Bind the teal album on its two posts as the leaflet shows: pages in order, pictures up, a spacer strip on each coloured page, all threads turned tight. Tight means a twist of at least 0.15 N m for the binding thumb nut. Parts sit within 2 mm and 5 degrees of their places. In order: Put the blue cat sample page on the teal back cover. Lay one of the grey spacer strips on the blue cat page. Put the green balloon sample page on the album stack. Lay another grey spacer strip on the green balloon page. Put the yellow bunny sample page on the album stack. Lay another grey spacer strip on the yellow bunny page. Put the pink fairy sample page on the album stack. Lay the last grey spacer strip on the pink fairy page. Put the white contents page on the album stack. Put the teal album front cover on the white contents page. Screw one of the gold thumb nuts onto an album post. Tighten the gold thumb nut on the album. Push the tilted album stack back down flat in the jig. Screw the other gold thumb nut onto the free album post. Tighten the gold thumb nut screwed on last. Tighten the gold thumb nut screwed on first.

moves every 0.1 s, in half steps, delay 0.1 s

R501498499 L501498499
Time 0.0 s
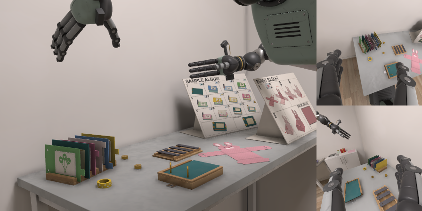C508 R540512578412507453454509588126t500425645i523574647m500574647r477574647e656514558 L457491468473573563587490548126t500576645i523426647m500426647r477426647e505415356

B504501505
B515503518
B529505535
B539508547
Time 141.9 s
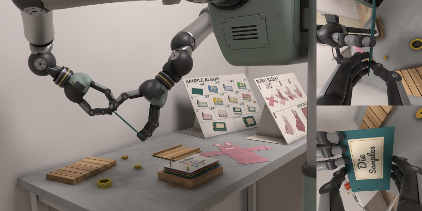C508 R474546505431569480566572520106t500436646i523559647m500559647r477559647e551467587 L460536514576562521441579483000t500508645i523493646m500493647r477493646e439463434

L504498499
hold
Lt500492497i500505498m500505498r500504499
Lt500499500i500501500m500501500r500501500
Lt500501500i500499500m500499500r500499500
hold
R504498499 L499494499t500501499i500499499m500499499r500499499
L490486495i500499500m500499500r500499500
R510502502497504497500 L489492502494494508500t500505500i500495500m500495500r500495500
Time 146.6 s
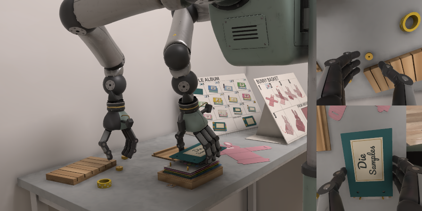C508 R525575519515596523573505432105t500437645i523560647m500559646r477557647e524462558 L462578536500600500415500447043t500531645i523470646m500470647r477470647e453471471

hold
hold
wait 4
R495500491 L503504500t500497500i500503500m500503500r500503500
R488500484 L503512500t500495500i500505500m500505500r500505500
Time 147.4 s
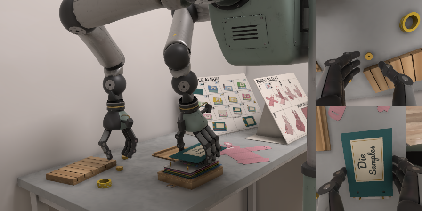C508 R525575518515596523573505432105t500437645i523560647m500559646r477557647e524462557 L462579536500600500415500447043t500531645i523470646m500471647r477471647e453472472

R482502481 L503524500t500496500m500504500
R481502480 L503530500t500496499i500502499r500502499
R485500481 L503530500t500499500i500501500r500501500
R491500487 L503524500
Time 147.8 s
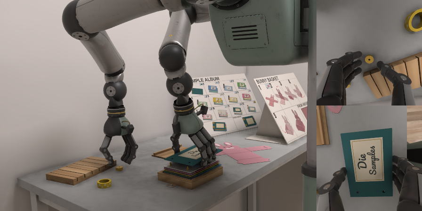C508 R520576514515596523573505432105t500437645i523560647m500559646r477557647e522463553 L462585536501600500415501447035t500527644i523474646m500475647r477475646e455476473

R497502494 L501518499
R501504499 L503512497
L503504500
hold
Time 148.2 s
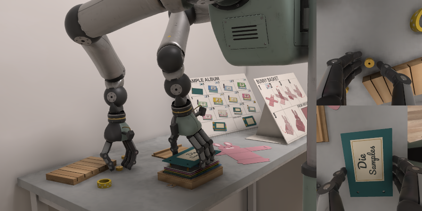C508 R520576513515596523573505432105t500437645i523560647m500559646r477557647e522464552 L462588536500600500415500447035t500527645i523474646m500475647r477475646e456478473

hold
Ri500493501m500495501r500498500
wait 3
R501500499
hold
R501502499500498500500
R503504500
R503504500
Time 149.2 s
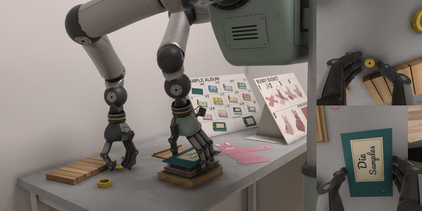C508 R520577513515596523574505433104t500437645i523560647m500559647r477558646e521464552 L462588536500600500415500447035t500527645i523474646m500475647r477475646e456478473

R501504499
R501504499
R501506499
R503508500
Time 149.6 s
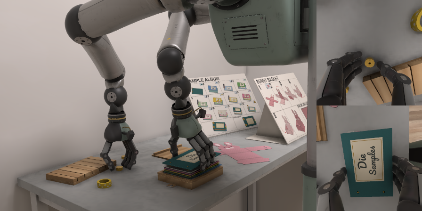C508 R520578513515596523574505433104t500437645i523560647m500559647r477558646e521465552 L462588536500600500415500447035t500527645i523474646m500475647r477475646e456478473

R503510500
hold
hold
R501500499
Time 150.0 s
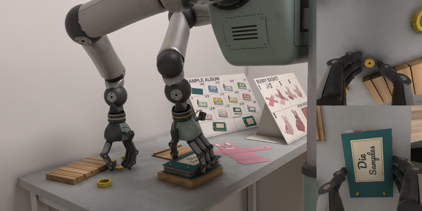C508 R520580513515596523574505433104t500437645i523560647m500559647r477558646e521466552 L462588536500600500415500447035t500527645i523474646m500475647r477475646e456478473

hold
hold
hold
R503500500t500504501i500496501m500497501r500499501
Rt500501500i500500501m500500501r500500501
